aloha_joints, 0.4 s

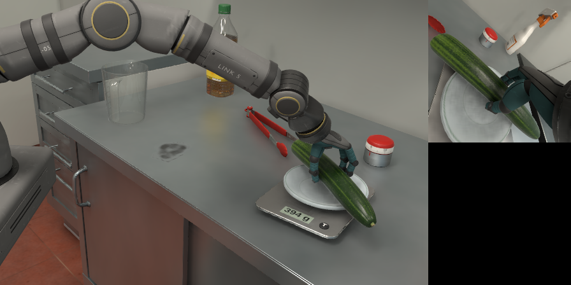R joints 73 62 -15 56 38 26 -33, 192 -634 62, 2 -4 -100, 32 -95 5, 42, tips 13 12 104, 17 66 106, 3 67 105. Torso joints 521. Camera -614 -414 514, 90 1 -44, 3 -100 5
[1.282, 1.082, -0.258, 0.986, 0.663, 0.461, -0.584, 0.52, 0.013, 0.012, 0.104, 0.017, 0.066, 0.106, 0.003, 0.067, 0.105, 0.521]

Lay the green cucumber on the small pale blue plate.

[1.282, 1.082, -0.258, 0.984, 0.663, 0.462, -0.584, 0.62, 0.012, 0.008, 0.105, 0.017, 0.071, 0.106, 0.003, 0.070, 0.105, 0.521]
